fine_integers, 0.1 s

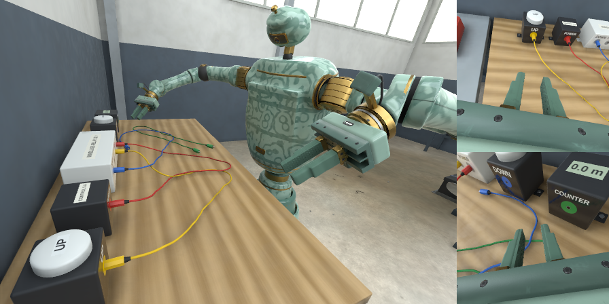R 559 -483 71, 68 44 -58, 54 -84 1, 26. L 530 425 216, 74 -33 -58, -40 -91 1, 26. Base. Camera 802 597 369, -56 -72 -40, -81 58 10
55854,-48335,7077,-24848,-7352,-12756,2647,52968,42546,21584,25778,-5413,13233,2647,0,0,0

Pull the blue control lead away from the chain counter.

55988,-48299,4624,-24611,-7749,-12629,2647,52990,42567,21575,25778,-5411,13236,2647,4,-1,0
